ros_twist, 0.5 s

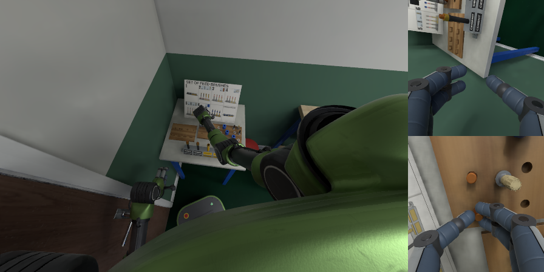R 672 -258 38, 0 0 -100, -82 57 0, 2, tips 0 -10 146, 12 8 146, -12 10 148. L 350 93 193, 67 -33 -66, -60 29 -75, 26, tips 0 22 145, 12 -21 147, -12 -21 147. Base. Head -22 60. Camera 95 -26 924, 46 -19 -87, -38 -92 0

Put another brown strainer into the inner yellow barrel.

right_twist: {linear: {x: -0.116, y: 0.032, z: 0.126}, angular: {x: -0.01, y: -0.05, z: -0.09}}
right_gripper: {position: 0.000}
right_thumb: {thumb_x: 0.000, thumb_y: 0.000, thumb_z: 0.000}
right_index: {index_x: 0.000, index_y: 0.000, index_z: 0.000}
right_middle: {middle_x: 0.000, middle_y: 0.000, middle_z: 0.000}
left_twist: {linear: {x: 0.000, y: 0.000, z: 0.000}, angular: {x: 0.00, y: 0.00, z: 0.00}}
left_gripper: {position: 0.026}
left_thumb: {thumb_x: 0.000, thumb_y: 0.000, thumb_z: 0.000}
left_index: {index_x: 0.000, index_y: 0.000, index_z: 0.000}
left_middle: {middle_x: 0.000, middle_y: 0.000, middle_z: 0.000}
cmd_vel: {linear: {x: 0.000, y: 0.000}, angular: {z: 0.000}}
head: {pan: 0.00, tilt: 0.00}
